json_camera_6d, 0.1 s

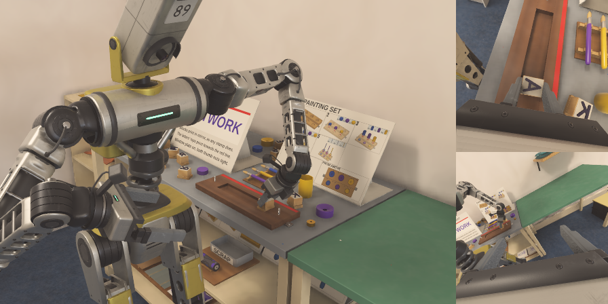R -116 116 891, 77 16 62, 49 49 -73, 110. L 125 157 1582, -40 59 70, 76 -22 61, 39. Base. Camera 1579, 0 -93 -37
{"right": {"position": [-0.116, 0.116, 0.891], "rotation": [0.420, -0.859, -0.292, 0.487, 0.485, -0.727], "gripper": 0.110}, "left": {"position": [0.125, 0.157, 1.582], "rotation": [-0.513, -0.777, 0.365, 0.762, -0.217, 0.610], "gripper": 0.039}, "base": [0.000, 0.000, 0.000]}

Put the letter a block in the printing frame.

{"right": {"position": [-0.116, 0.116, 0.891], "rotation": [0.420, -0.859, -0.292, 0.486, 0.485, -0.727], "gripper": 0.110}, "left": {"position": [0.125, 0.160, 1.582], "rotation": [-0.521, -0.775, 0.358, 0.762, -0.234, 0.603], "gripper": 0.000}, "base": [0.000, 0.000, 0.000]}
